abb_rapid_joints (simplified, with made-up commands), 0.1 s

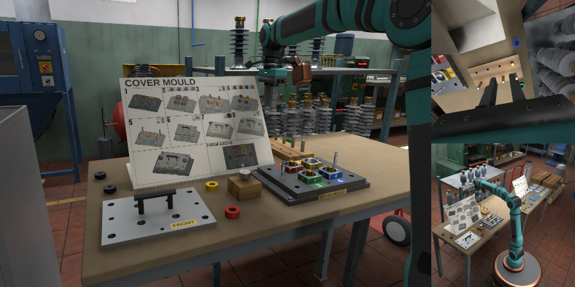R joints 25 11 84 0 86 83, 701 -304 170, -1 0 -100, 95 -32 -1, 27. Base. Camera 81 434 315, 75 -60 -30, -62 -78 1
MoveAbsJ [25.4,10.8,83.7,0.0,85.6,83.3], v10, fine, tool0;
g_MoveTo 26.6;
Set_base [0.0,0.0,0.0];

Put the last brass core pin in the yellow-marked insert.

MoveAbsJ [25.7,13.7,85.0,0.0,81.1,80.0], v300, fine, tool0;
